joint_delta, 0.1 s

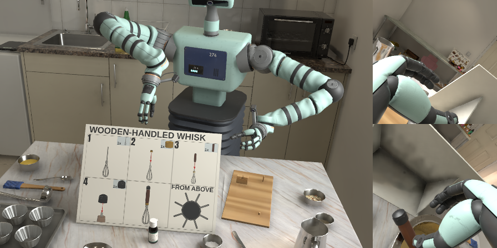R joints 112 51 -97 108 -134 76 -113, 528 -68 1030, 0 0 -100, 100 2 0, 46, tips 13 10 104, 18 69 105, 3 68 105. L joints 35 79 -63 128 117 66 5, 498 249 993, 71 -71 -5, -71 -70 -5, 50, tips 13 -8 104, 18 -71 105, 4 -71 105. Torso joints 250. Base. Camera 1654 442 1582, -86 -28 -42, -33 94 5

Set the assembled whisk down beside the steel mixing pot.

R539548510543538524471499t500499500i500500500m500499500 L500500500500501500500500t500500500i500500500m500500500 B500500500
